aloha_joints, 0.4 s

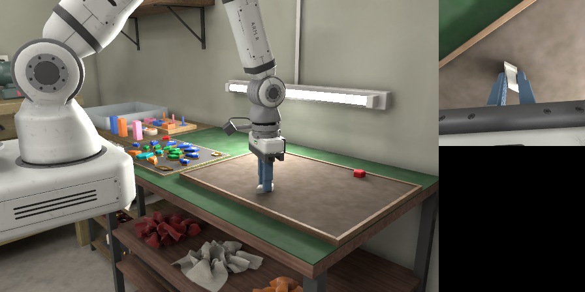R joints 15 41 122 0 17 5, 481 -111 29, 0 0 -100, 34 94 0, 17. Torso joints 508. Base. Camera -53 -733 355, 53 81 -27, 83 -55 -3
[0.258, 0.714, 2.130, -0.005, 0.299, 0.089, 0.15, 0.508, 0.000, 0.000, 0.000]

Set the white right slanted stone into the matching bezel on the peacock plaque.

[0.246, 0.668, 2.148, -0.006, 0.326, 0.118, 0.08, 0.508, 0.000, 0.000, 0.000]
